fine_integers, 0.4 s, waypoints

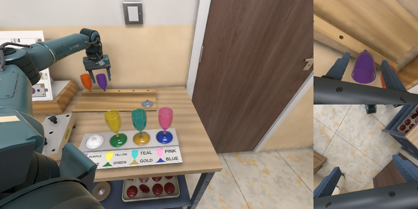R 378 -247 333, 0 0 -100, 0 100 0, 110. L 466 647 118, 9 15 -98, -83 56 1, 66. Base. Head 35 38. Camera 100 49 451, 65 45 -61, 57 -82 0
37770,-24718,33293,-2,-31415,-4,11000,46612,64685,11846,-14011,26351,1329,6600,0,0,0,6025,6618

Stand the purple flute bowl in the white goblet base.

37770,-24718,33283,-2,-31416,-5,11000,48104,67142,7837,-13992,26265,1321,6301,-1,-2,0,6017,6617
